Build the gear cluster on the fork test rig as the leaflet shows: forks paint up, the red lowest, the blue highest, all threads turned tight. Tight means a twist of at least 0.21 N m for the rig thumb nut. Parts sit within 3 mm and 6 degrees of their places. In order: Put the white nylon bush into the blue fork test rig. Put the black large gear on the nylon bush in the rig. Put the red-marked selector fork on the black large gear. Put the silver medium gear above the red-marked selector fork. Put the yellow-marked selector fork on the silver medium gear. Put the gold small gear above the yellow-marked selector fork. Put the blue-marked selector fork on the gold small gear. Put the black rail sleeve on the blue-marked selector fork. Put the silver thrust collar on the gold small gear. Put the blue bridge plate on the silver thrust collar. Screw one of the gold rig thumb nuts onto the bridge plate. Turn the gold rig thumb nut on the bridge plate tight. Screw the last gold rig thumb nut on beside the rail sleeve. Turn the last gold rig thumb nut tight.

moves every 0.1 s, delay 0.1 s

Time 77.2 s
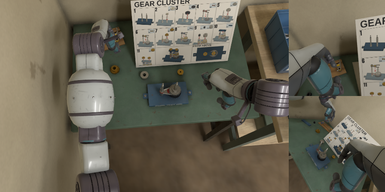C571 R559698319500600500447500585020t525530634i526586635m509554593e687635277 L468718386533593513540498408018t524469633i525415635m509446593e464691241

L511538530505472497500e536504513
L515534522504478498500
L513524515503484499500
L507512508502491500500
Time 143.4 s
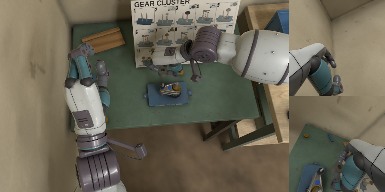C571 R517711346500600500406500534015t524533633i526583635m509556579e647639298 L473615313503515599528595485014t524466633i526417635m509446593e470726189

R528497481499514500500
R516499489499509500500
R506501496
R500500499500501499500
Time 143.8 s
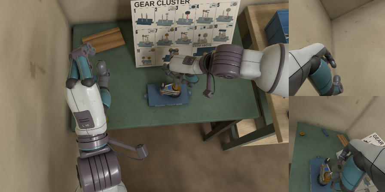C571 R530709338499600500415499553015t524533633i526583635m509556579e662638293 L474615313503515599528595485014t524466633i526417635m509446593e470727189

R500500500500500499500
hold
hold
hold
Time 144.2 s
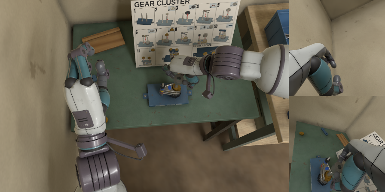C571 R530710338500600500416500554015t524533633i526583635m509556579e662638293 L473616313503515599528595485014t524466633i526417635m509446593e470727189

hold
hold
R499505501
R499510502
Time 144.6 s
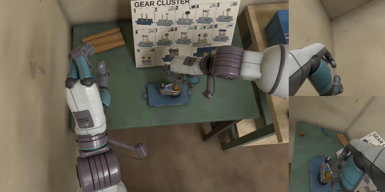C571 R530710338500600500416500554015t524533633i526583635m509556579e662638293 L473616313503515599528595485014t524466633i526417635m509446593e470727189

R499514501
R499513501
R499513500
R500513500e498504500
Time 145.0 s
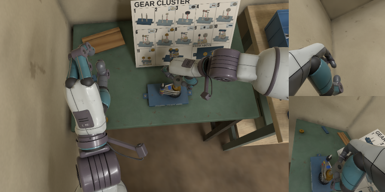C571 R530715338500600500416500554015t524533633i526583635m509556579e661640293 L473616313503515599528595485014t524466633i526417635m509446593e470727189

R500514499e498504500
R500514500e498505500
R500516500
R500516500
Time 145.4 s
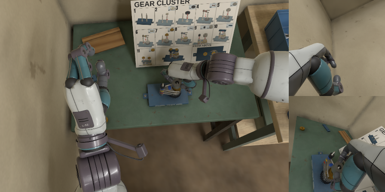C571 R530722338500600500416500554015t524533633i526582635m509556579e660642293 L473616313503515599528595485014t524466633i526417635m509446593e470727189

R500512500
R500508501
hold
Rt501512496
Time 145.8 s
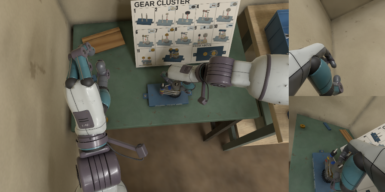C571 R530726338500600500416500554015t524533633i526582635m509556579e659645292 L474615313503515599528595485014t524466633i526417635m509446593e470727189

hold
hold
Rt501509497i502490496
Rt500503499i501496499
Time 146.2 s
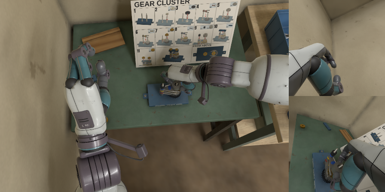C571 R530726338500600500416500554015t525533633i526582635m509556579e659645292 L473616313503515599528595485014t524466633i526417635m509446593e470727189

R500501500t499500500i500501500
Rt500499500
Rt500499500
R500499501t500498500i500501500
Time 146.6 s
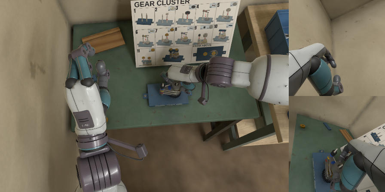C571 R530726338500600500416500554017t525532633i526584635m509556579e659645292 L473616313503515599528595485014t524466633i526417635m509446593e470727189

R500488501t500496500i500503500
R499476502t499494500i499506500m500499504
R495467507500501500500t499496500m500498508
R490469514499502500500t499499500i499502500m500498509e490483507
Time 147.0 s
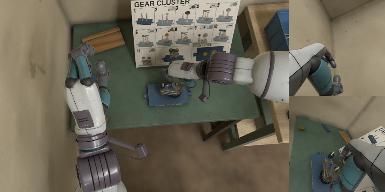C571 R529719339500600500416500554024t524527633i525588635m509555581e660643292 L473615313503515599528595485014t524466633i526417635m509446593e470727189

R479482528499503500500t500501500m500499508e475490512
R469499537499505500500m500500506e462500514
R458513533499507501500e452510514
R451514523500508501500e449512512
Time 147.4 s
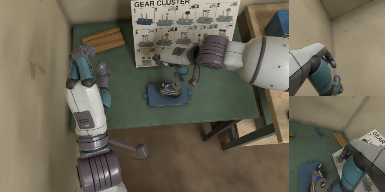C571 R520714350499600498419501559024t524527633i525589635m509554591e650640297 L473616313503515599528595485014t524466633i526417635m509446593e470727189

R447514510501509501500e447513509
R446516500501509501500m500500501e447515506
R444515495501510501500e447515503
R444517493500510501500e446515500
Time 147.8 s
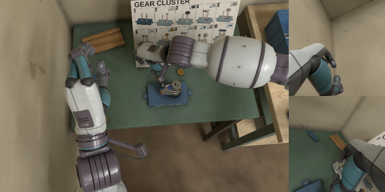C571 R498720354498600497427500568024t524527633i525589635m509554593e629645301 L473615313503515599528595485014t524466633i526417635m509446593e470727189

R444518492500510501500e445515498
R445516493501510500500e444514495
R445516492501510500500e442514492
R444517492501509501500e441514488
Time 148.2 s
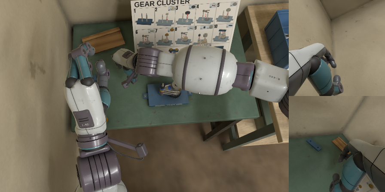C571 R475727352497600496438501578024t524527633i525589635m509554593e606650301 L473616313503515599528595485014t524466633i526417635m509446593e470727189

R444516492501509501500e440513484
R444516492501510501500e438511481
R445516492501510501500e437510477
R448516493501509501500e438508473
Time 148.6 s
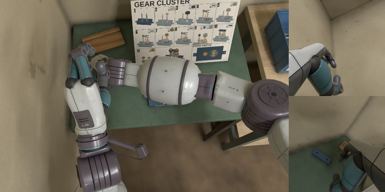C571 R452733349495600495449502586024t524527633i525589635m509554593e580655295 L473616313503515599528595485014t524466633i526417635m509446593e470727189

R458511495502507501500
R471508496502506501500
R486506497
hold
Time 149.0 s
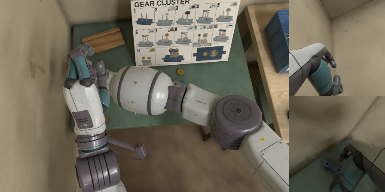C571 R437738347494600496457501590024t524527633i525589635m509554593e558657285 L473616313503515599528595485014t524466633i526417635m509446593e470727189

hold
hold
hold
hold
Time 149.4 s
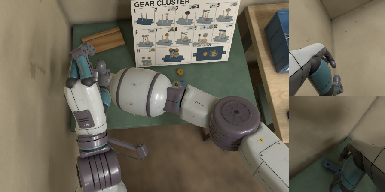C571 R436738347494600497458500591024t524527633i525589635m509554593e557658284 L474616313503515599528595485014t524466633i526417635m509446593e470727189

R498500500
hold
hold
hold
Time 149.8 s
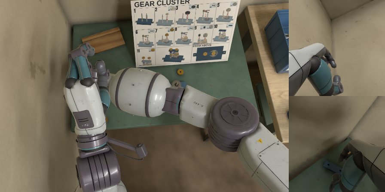C571 R436738347494600497458500591024t524527633i525589635m509554593e556658284 L473616313503515599528595485014t524466633i526417635m509446593e470727189

R498505504t500501500i500499500
R496511507500499500500t500503499i500497499m500500499
R495516509t500501500i500499500m500501500
R496516509500499500500t500502500i500498500m500500499
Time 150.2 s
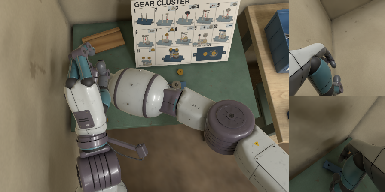C571 R435741349494600497457500590021t524529633i525587635m509554593e554659282 L474616313503515599528595485014t524466633i526417635m509446593e470727189

R497516507t500504499i500496499m500500497
R498515505t500501500i500500501m500500501
R500513503t500499500i500501500m500500501
R500511501t500498501m500500502
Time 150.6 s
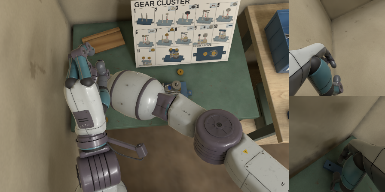C571 R434747351494600496456501590018t524531633i525586635m509554592e547661276 L473616313503515599528595485014t524466633i526417635m509446593e470727189

R500509501i500501500
R499506500
hold
R500501500
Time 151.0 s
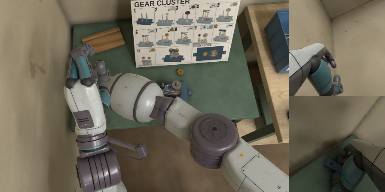C571 R434750352494600497456500590020t524529633i525587635m509554593e544662273 L473615313503515599528595485014t524466633i526417635m509446593e470727189

hold
hold
R500502500
R500503500
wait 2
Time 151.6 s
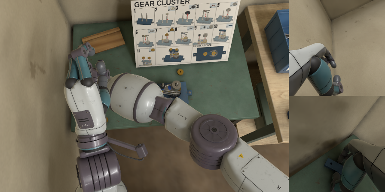C571 R434750352494600497456500590020t524529633i525587635m509554593e544662273 L473616313503515599528595485014t524466633i526417635m509446593e470727189

Rt500504500i500497501
Rt500505500i500496501
Ri500496501
Ri501496501
Ri501496501
